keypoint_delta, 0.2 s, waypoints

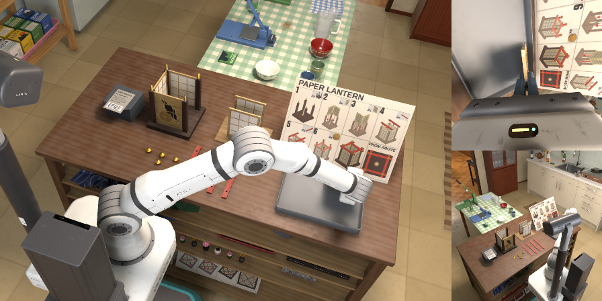R 475 1160 855, 18 76 62, 22 -64 73, 4. Base. Camera 1282, 5 76 64, 100 -6 0

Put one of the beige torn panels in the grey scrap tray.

R500514500496509488503489511 B501500500
